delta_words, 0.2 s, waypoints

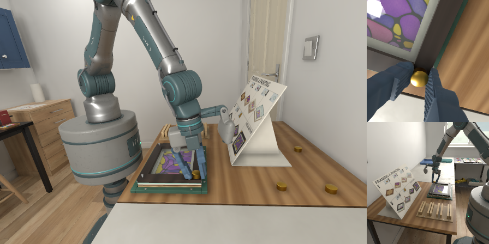R 24 304 429, 13 99 0, 99 -13 -1, 23. Base. Camera 352, -3 32 95, 100 8 0

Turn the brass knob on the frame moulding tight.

R left 2 up 2 near 5 cw 32 close 23 B501500500
